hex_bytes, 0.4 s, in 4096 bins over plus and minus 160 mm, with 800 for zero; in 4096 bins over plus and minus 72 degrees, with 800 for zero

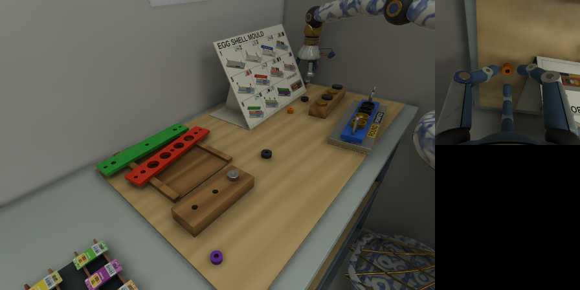R 376 378 1080, -1 100 1, -89 0 -45, 38, tips 0 -27 147, 24 14 146, -23 13 147. Base. Camera 425, -3 55 83, 100 5 0

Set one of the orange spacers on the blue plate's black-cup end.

8038098FC800800800C0480080A8007FD7F8800803803800800800800
